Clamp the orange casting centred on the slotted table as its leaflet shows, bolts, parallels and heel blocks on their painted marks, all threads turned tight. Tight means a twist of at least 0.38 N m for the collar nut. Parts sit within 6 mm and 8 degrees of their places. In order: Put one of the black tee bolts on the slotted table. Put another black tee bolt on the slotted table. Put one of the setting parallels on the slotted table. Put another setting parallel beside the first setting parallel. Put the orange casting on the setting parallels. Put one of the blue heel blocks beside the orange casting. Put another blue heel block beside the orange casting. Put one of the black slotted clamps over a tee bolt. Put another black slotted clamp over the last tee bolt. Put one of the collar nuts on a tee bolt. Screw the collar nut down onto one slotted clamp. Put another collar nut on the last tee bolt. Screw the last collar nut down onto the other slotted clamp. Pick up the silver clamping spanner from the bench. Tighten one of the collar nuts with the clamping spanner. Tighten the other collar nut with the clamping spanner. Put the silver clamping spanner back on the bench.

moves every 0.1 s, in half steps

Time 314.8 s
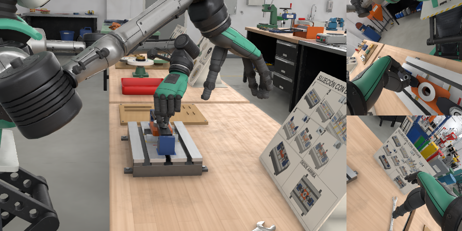C516 R531545452500600500592500540096t515488623i521606624m504606625r487607622l472604602e455534389 L496583523500600500543500590004t515467624i516439626m507455563r490458556l478458551e441542589

hold
hold
L498500500500498500500t502492497i501509497
L498500500500496500500t500498499i500503499e497492506
L500500500500494500500t500501500i500499500
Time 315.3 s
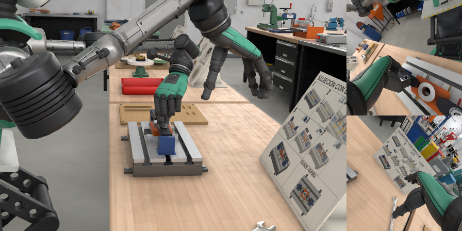C516 R531545452500600500592500540096t515488623i521606624m504606625r487607622l472604602e455534389 L496583523499600500542500591006t515468624i516439625m507455563r490457556l478458551e441542589

L500498502500490500500t500501500i500498500
L500498500500476500500t500502500i500498500
L500498500500460500500t500502500i500498500
L500498500500438500500t500506500i500494500m500500502r500501502l500501501
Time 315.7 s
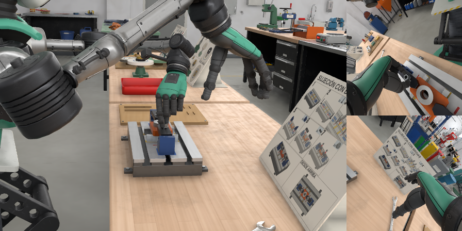C516 R532545452500600500592500540096t515488623i521606624m504606625r487607622l472604602e455534389 L496583523499600501527500596009t515470624i516437626m507455563r490457556l478458551e439542593

L500498502500420498500i499494500m500501506r500502504l501502503e457488562
L498498502500404498500m500502507r500503504l501502506
L498498500498396498500t500502500m499501507r500501506l500501504e453458556
L498496496498398500500m499500506r500500504
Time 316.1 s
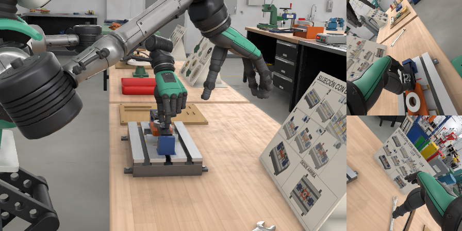C516 R531545452500600500592500540096t515488623i521606624m504606625r487607622l472604602e456534390 L496584523500600501458499591016t515475624i515431626m506457571r490460561l478460556e430537605

L500496496498402500500r500500503l500500502
L500498498498404500500r500500502e489458505
L498500498498404498500r500500502e501476494
L500498498500402500500r500500502l500500502
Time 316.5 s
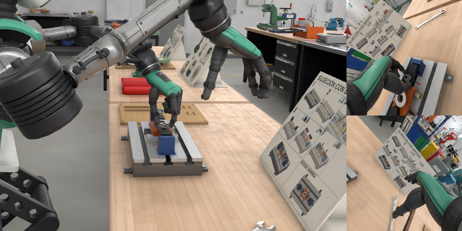C516 R531545452500600500592500540096t515488623i521606624m504606625r487607622l472604602e456534389 L496583523500600500411500545016t515475624i515430626m506457573r490460564l478460558e427529607

L500500498500396500500r500500502
L502500498500390500500
L502500498502388500500l501501501e555482425
L502498500502388502500
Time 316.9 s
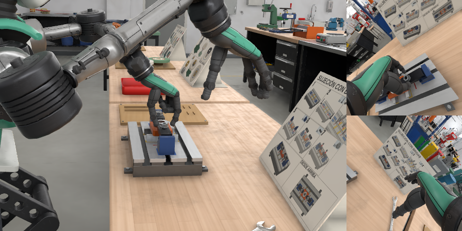C516 R531545452500600500592500540096t515488623i521606624m504606625r487607622l472604602e455534389 L496583523500600499402500482016t515475624i515430626m506457573r490460566l478460559e435526597

L500500500502388502500e553484407
L500500500500392502500
L500500500502400502500
L498500500502418504500
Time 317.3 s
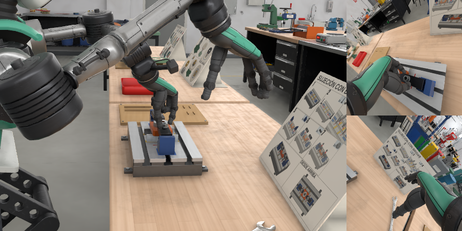C516 R531545452500600500592500540096t515488623i521606624m504606625r487607622l472604602e456535390 L497583523501600499445500416016t515475624i515430626m506457573r490460566l479461560e444525581

L498500500502440504500
L498500500500462502500
L498500500500478502500
L498500500500490500500
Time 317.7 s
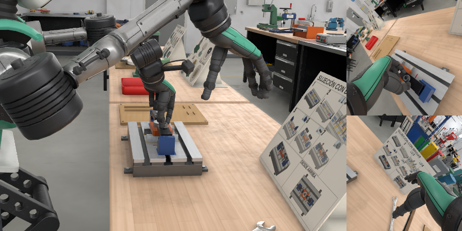C516 R531545452500600500592500540096t515488623i521606624m504606625r487607622l472604602e456535390 L497583523500600500467500406016t515475624i515430626m506457573r490460566l479461560e447528574

L498500500500496500500
hold
hold
L498500500500488500500t500498500i500503500
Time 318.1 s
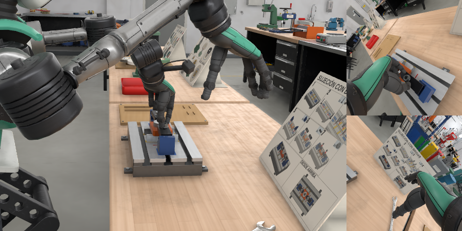C516 R531545452500600500592500540096t515488623i521606624m504606625r487607622l472604602e456535390 L497583523500600500468500405016t515475624i515430626m506457573r490460566l479461560e447528573

L498500500500476500500t500495500i500506500
L498502498
L498502498500496502500t500496500i500506500
L498500500500504500500t500496500i500506500m500500501
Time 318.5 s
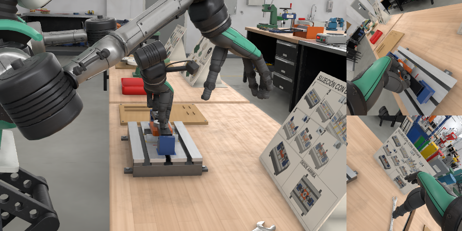C516 R532545452500600500592500540096t515488623i521606624m504606625r487607622l472604602e456535390 L496584523499600500477500403008t515470624i515437626m506457574r490460566l479461560e447529571

L498498502500508500500i500502500
L500498502500520500500t500501500i500503499
L500500500500538500500t500496499i501507498m500500499r500500499l500500499e491480523
L500500498500562500500t500494498i501509497m500500497r500500497l500500498e481458539
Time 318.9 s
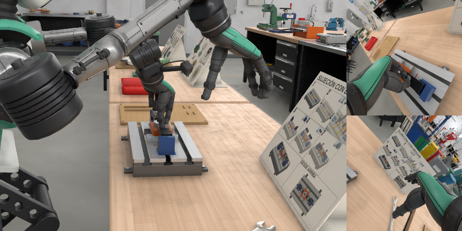C516 R532545452500600500592500540096t515488623i521606624m504606625r487607622l472604602e456535390 L496584523499600500460500408006t515470624i516440625m506457574r490460566l479461559e446528574

L498498500500580498500t500492498l500500497
L498498500500598500500m500500497r500500497
L498500500500610500500t500492498i501507498m500500497r500500497l501499498
L500498502500616500500t500491497i501508498m500500497l501499498
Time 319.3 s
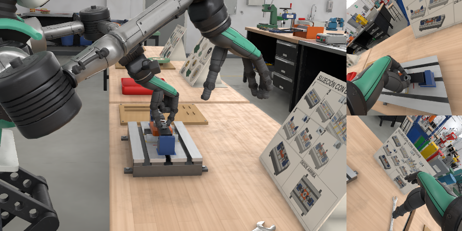C516 R531545452500600500592500540096t515488623i521606624m504606625r487607622l472604602e455534389 L496584523499600501411500455005t516469624i516440625m506456570r491460562l479461556e440523588

L498498502498616498500t500490497i501509498m500500497r500500497l501499498e441512596
L498498502498616498500t500489497i502511497m500500497l500500498
L498498502498616498500t500488497i502513496m500500497r500500497l500500498
L500498502498610500500e460526549
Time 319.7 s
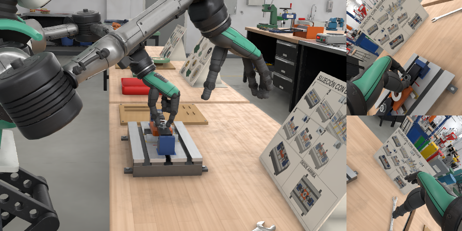C516 R531545452500600500592500540096t515488623i521606624m504606625r487607622l472604602e456535389 L496584523499600501406499533004t516468624i516440626m506456567r491460559l479460554e430526604

L502500502498602500500t500488496m500500497r499499498l500499498
L502500502498596498500
L500500502498594500500
L500500504500596500500t500487496m500499498r500499499l500499499
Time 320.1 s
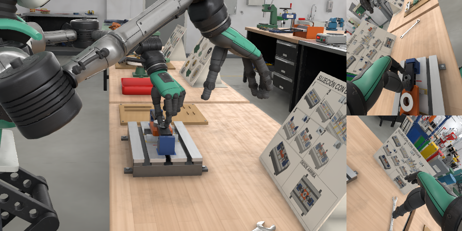C516 R531545452500600500592500540096t515488623i521606624m504606625r487607622l472604602e455534389 L496584523500600501447499585004t516468624i516441626m506456564r490459557l478459552e427533608

L500502502500604502500
L500502502500610502500
L500502502498604502500r500499499
L500502502500590502500
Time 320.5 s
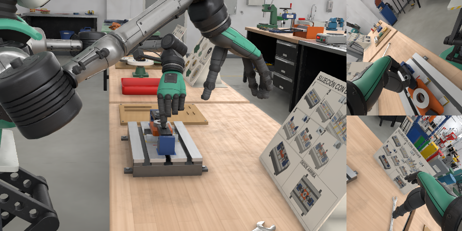C516 R531545452500600500592500540096t515488623i521606624m504606625r487607622l472604602e455534389 L496584523500600500507500600005t516468624i516441626m506455563r490458557l478458552e435542598

L500502500500566500500
L500502500500544500500
L500502502502524500500
L500502502502514500500
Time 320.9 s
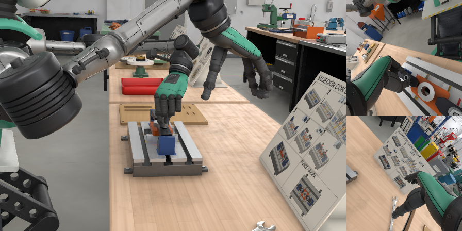C516 R531545452500600500592500540096t515488623i521606624m504606625r487607622l472604602e456534389 L496584523500600499542501591005t515468624i516441626m506455563r490458556l478458551e441543590

hold
hold
hold
L500500502502496500500t500491498i501509497
L500500502502494500500t500497499i500503499
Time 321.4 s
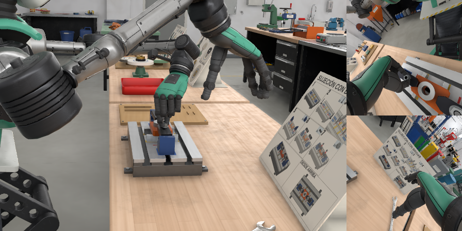C516 R531545452500600500592500540096t515488623i521606624m504606625r487607622l472604602e455534389 L496584523500600499544501590005t515468624i516441626m506455563r490458556l478458551e441543589

L500500502502492500500t500501500i500499500
L500498502500488500500t500501500i500499500e495492511
L500498500500476500500t500502500i500498500
L500498500500460500500t500503500i499498500
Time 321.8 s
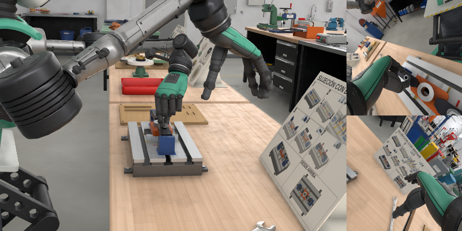C516 R531545452500600500592500540096t515488623i521606624m504606625r487607622l472604602e455534389 L496583524500600500535500594008t515470624i516438626m506455563r490458556l478458551e440542592

L498500500500440500500t500506500i499492500m500500502r500501502l500501501
L500500502500420500500i499491499m500501505r500501504e457490562
L500498502500404500500i500494499m500501504l501502505
L498496500500396498500i500498500m500501507r500501507l500500504
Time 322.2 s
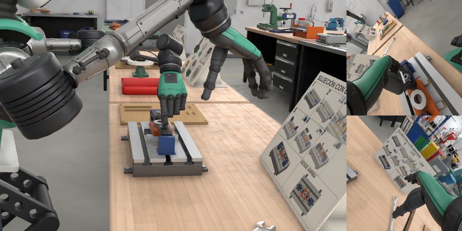C516 R531545452500600500592500540096t515488623i521606624m504606625r487607622l472604602e456535390 L497584524499600501493499600016t515475624i515431625m506456566r490459559l478459552e432540602

L498494498498396498500m500500504r500501505l500501503e462450539
L498496496498402498500i500501500m500499504r500501505l500500502
L498498496498404500500m500500502e489460507
L498500498498404500500i500501500m500500502l501500502e503484494
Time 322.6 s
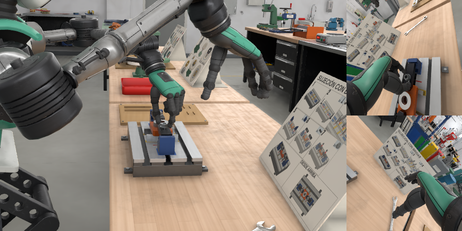C516 R531545452500600500592500540096t515488623i521606624m504606625r487607622l472604602e456535390 L496583524499600501425499566017t515476624i515430625m506456571r490460565l478460557e427531608

L500500498500400500500m500500502
L502498498500396500500m500500502l500500502
L500500498502392500500
L502500500502388500500e554484431
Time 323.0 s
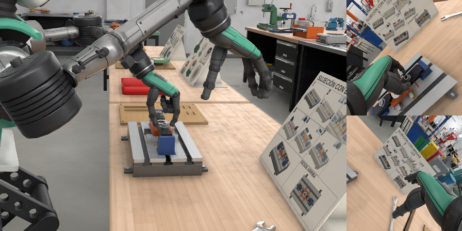C516 R531545452500600500592500540096t515488623i521606624m504606625r487607622l472604602e455534389 L496584524499600499400499501017t515476624i515430626m507457574r490460566l478460559e432529602

L502500500502388502500l500501501e556480416
L500500500500388502500e553478407
L498498498502392502500
L498498498502402502500e536486415
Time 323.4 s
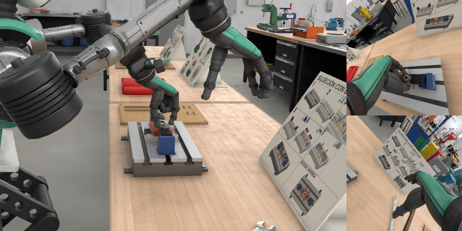C516 R532545452500600500592500540096t515488623i521606624m504606625r487607622l472604602e456534389 L497583524500600499427500432017t515476624i515430626m507457574r490460566l478461560e442526585

L498500498502418504500e525474422
L500498500502440502500
L498498500502460502500e512508466
L498500500500478502500
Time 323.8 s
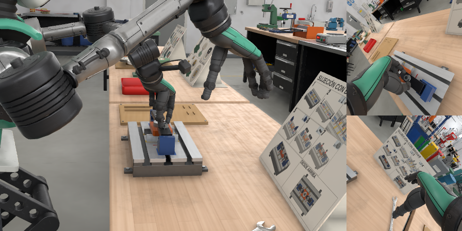C516 R531545452500600500592500540096t515488623i521606624m504606625r487607622l472604602e456534389 L496583524500600500464500407017t515476624i515430626m507457574r490460566l478461560e446524574

hold
L500500502500498500500
L498500500
hold
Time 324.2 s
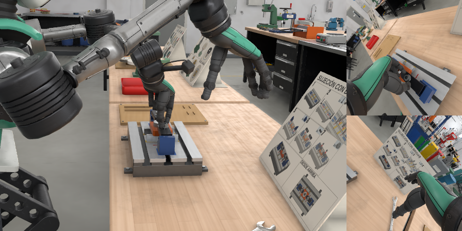C516 R531545452500600500592500540096t515488623i521606624m504606625r487607622l472604602e456534389 L496583524500600500468500405017t515476624i515430626m507457574r490460566l478461560e446525573

hold
L500500500500492500500t500498500i500503500
L500502498500488500500t500496500i500506500
Lt500496500
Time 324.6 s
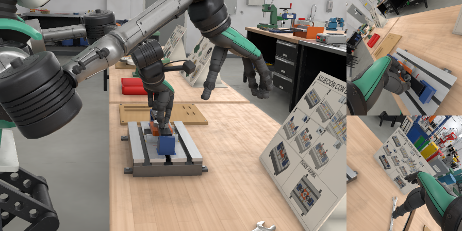C516 R531545452500600500592500540096t515488623i521606624m504606625r487607622l472604602e455534389 L496583524500600500471500404016t515475624i515432626m507457574r490460566l478461560e446525572

L500502498500500500500t500496500i500506500
L500500500500504500500t500496500i501506500
L498500500500508500500i501506500
L498500500500520500500t500497500i500500499
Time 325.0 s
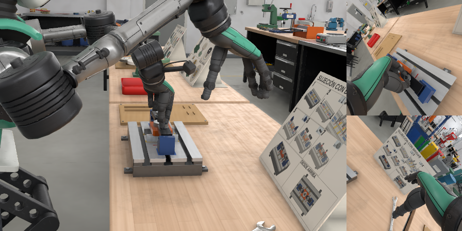C516 R531545452500600500592500540096t515488623i521606624m504606625r487607622l472604602e455534389 L496584523500600500471500404007t515470624i515438626m507457574r490460566l478461560e446525573

L500500500500538500500t500499500i500504499e489476524
L500500500500562500500t500494498i501508497m500500499r500499499l501499498e479458539
L500498500500580500500i501509498m500500497r500500497
L498498500500598500500t500493498i501508498l501500497
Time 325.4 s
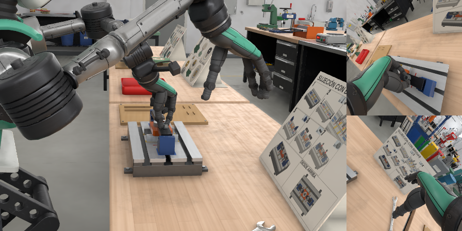C516 R531545452500600500592500540096t515488623i521606624m504606625r487607622l472604602e456535390 L496584523499600501437500423006t516469624i516440625m507456573r490460565l479461559e443520580

L498498500498608500500i501508498m500500497r500500497l500500497
L498498500498612498500t500492498i502509498m500500497r500500497
L498500500498614498500t500490498i502510497m500500497r500500497l500500498
L498500500500614498500t500489497i502512496m500500497r500500497l501499498e445520579
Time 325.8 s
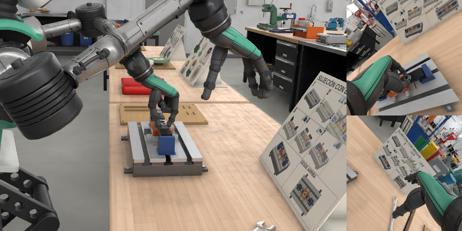C516 R532545452500600500592500540096t515488623i521606624m504606625r487607622l472604602e456535390 L496584523499600501401499488005t516469624i516440626m507456569r490460561l479461556e434522597

L498498502500614500500t500488497i502514496m500500497l501499498
L500498502498606500500t500487496i502514495m500500497r500499497l500499498
L500500502498596500500m500500497l500500498
L502500504498590498500
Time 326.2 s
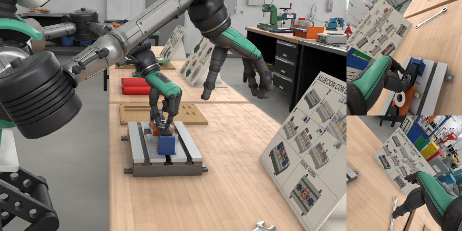C516 R531545452500600500592500540096t515488623i521606624m504606625r487607622l472604602e455534389 L496584523499600501414499551005t515469624i516441626m507456566r491460558l479459553e427527607

L502500504498590500500m500499498r499499498l500499498
L502500504498592502500
L500502502500600502500
L500502500500608500500m500500499r500498499
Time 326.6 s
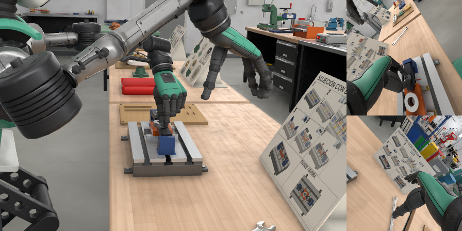C516 R531545452500600500592500540096t515488623i521606624m504606625r487607622l472604602e455534389 L496584524500600501469499595005t515469624i516441625m507455564r490459556l478459551e430537605

L500502500500604500500
L500502500500590502500
L498502500500568502500
L498502500500548502500e525496459
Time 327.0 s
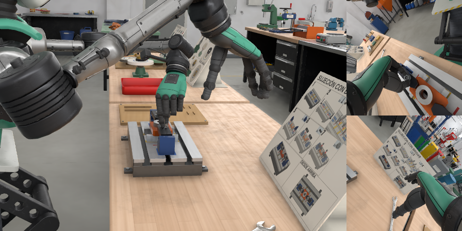C516 R532545452500600500592500540096t515488623i521606624m504606625r487607622l472604602e455534389 L496584523500600500531500595005t515469624i516441625m507455563r490457556l478458551e439542593

L500502502500528500500
L500502502502514500500
Lt501489497i502511497
Lt501488496i502512496
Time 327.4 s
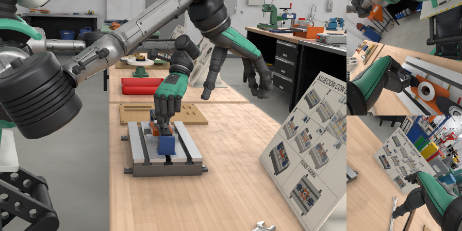C516 R531545452500600500592500540096t515488623i521606624m504606625r487607622l472604602e455534389 L496584523499600500544501590005t515468624i516441625m507455563r490457556l478458551e441541589

Lt501487496i502513496
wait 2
L500500502502498500500t500494498i501507498
L500500502502494500500t500501500i501500500
L500500502500492500500i500499500
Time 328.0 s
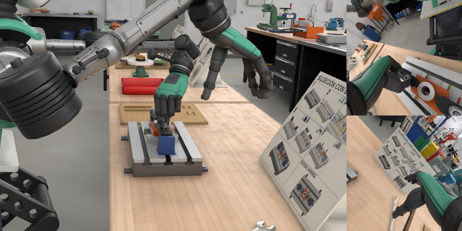C516 R531545452500600500592500540096t515488623i521606624m504606625r487607622l472604602e455534389 L496584523499600500542500591006t515469624i516441626m507455563r490457556l478458551e441541590

L500498500500488500500t500501500i500498500
L500498500500476500500t500502500i499498500
L500498500500462500500t500503500i499497500
L500500502500440498500t500507500i499490499m500500503r500502504l500500502
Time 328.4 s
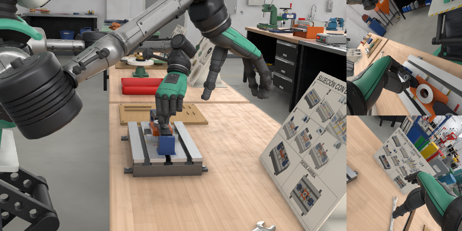C516 R532545452500600500592500540096t515488623i521606624m504606625r487607622l472604602e456534389 L496584523499600500528500596010t515472624i515438626m507455563r490457556l478458551e439541594

L500500502500420498500t500504500m500500505l500501503e457486562
L498498502500404500500i500494499m500503506r500502507l501502506
L498496500498396500500i500499500m499501508r500501505
L498496496498398498500r500500504l500500503e462446537
